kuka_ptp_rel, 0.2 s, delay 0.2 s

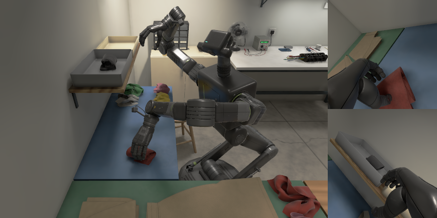R joints 145 69 -59 120 -86 107 -131, 347 -301 1221, 39 1 -92, 92 1 39, 62, tips 15 8 124, 21 85 125, 4 85 125, -12 86 121, -27 88 110. L joints 122 13 -119 102 70 -89 128, 545 82 841, 9 7 -99, -77 -63 -11, 43, tips 15 -16 124, 21 -73 125, 4 -74 125, -13 -75 122, -28 -76 110. Torso joints 171. Base. Camera 702 760 1538, -32 -77 -55, -92 39 0

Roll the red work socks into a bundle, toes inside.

R: PTP_REL {A1 -0.04, A2 0.10, A3 -0.01, A4 0.03, A5 0.01, A6 -0.05, A7 -0.05}
R: GRIP(62.4)
L: PTP_REL {A1 1.36, A2 0.58, A3 0.93, A4 0.00, A5 1.84, A6 0.32, A7 -1.81}
L: GRIP(51.4)
L: SET_thumb({thumb_x -0.3, thumb_y 2.7, thumb_z 0.0})
L: SET_index({index_x 0.0, index_y -3.8, index_z 0.0})
L: SET_middle({middle_x 0.0, middle_y -3.7, middle_z 0.0})
L: SET_ring({ring_x 0.0, ring_y -3.1, ring_z 0.0})
L: SET_little({little_x 0.0, little_y -3.2, little_z 0.0})
